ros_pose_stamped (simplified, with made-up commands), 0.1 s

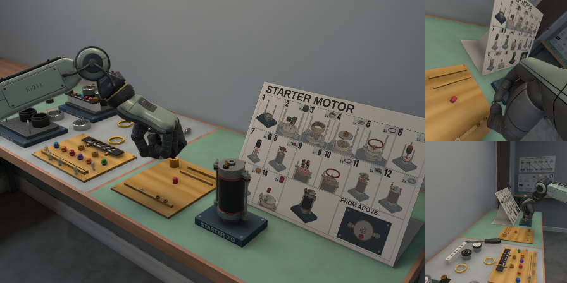R 543 195 111, 3 0 -100, 100 -5 3, 0, tips 22 43 128, 25 66 130, 8 53 80, -13 50 72. Base. Camera 764 -689 580, -10 90 -42, 99 11 -1
pose: {position: {x: 0.5434, y: 0.1954, z: 0.1111}, orientation: {x: 0.725, y: 0.689, z: 0.012, w: 0.012}}
gripper: {position: 0.0000}
thumb: {thumb_x: 0.0223, thumb_y: 0.0431, thumb_z: 0.1284}
index: {index_x: 0.0251, index_y: 0.0665, index_z: 0.1302}
middle: {middle_x: 0.0082, middle_y: 0.0530, middle_z: 0.0804}
ring: {ring_x: -0.0132, ring_y: 0.0502, ring_z: 0.0716}
base: {forward: 0.0000, left: 0.0000, turn_left: 0.000}

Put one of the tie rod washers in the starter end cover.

pose: {position: {x: 0.5667, y: 0.1851, z: 0.1250}, orientation: {x: 0.665, y: 0.747, z: 0.013, w: 0.011}}
thumb: {thumb_x: 0.0222, thumb_y: 0.0457, thumb_z: 0.1272}
index: {index_x: 0.0256, index_y: 0.0636, index_z: 0.1285}
middle: {middle_x: 0.0081, middle_y: 0.0530, middle_z: 0.0790}
ring: {ring_x: -0.0132, ring_y: 0.0502, ring_z: 0.0702}
base: {forward: 0.0001, left: 0.0000, turn_left: -0.001}
